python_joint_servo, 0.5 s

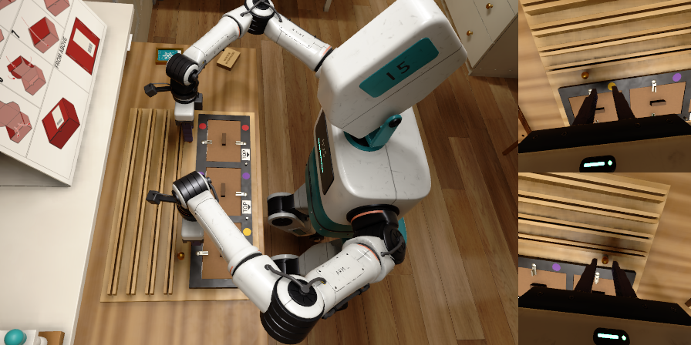R joints 104 35 -96 91 -78 93 55, 493 -168 61, -1 0 -100, 1 -100 0, 36. L joints 125 32 -120 100 -62 77 57, 453 153 67, 0 -1 -100, 1 -100 1, 36. Torso joints 215. Base. Camera 400 493 1018, -10 -48 -87, -99 3 10
right.servo_j([1.817, 0.613, -1.668, 1.581, -1.365, 1.618, 0.955])
right.gripper.move(0.036)
left.servo_j([2.176, 0.563, -2.092, 1.749, -1.087, 1.335, 0.999])
left.gripper.move(0.036)
torso.move(0.215)
base.move(0.000, 0.000, 0.000)

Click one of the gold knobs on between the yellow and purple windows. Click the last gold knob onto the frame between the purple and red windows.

right.servo_j([1.818, 0.615, -1.668, 1.584, -1.366, 1.616, 0.957])
left.servo_j([2.131, 0.616, -2.117, 1.622, -1.126, 1.367, 0.850])
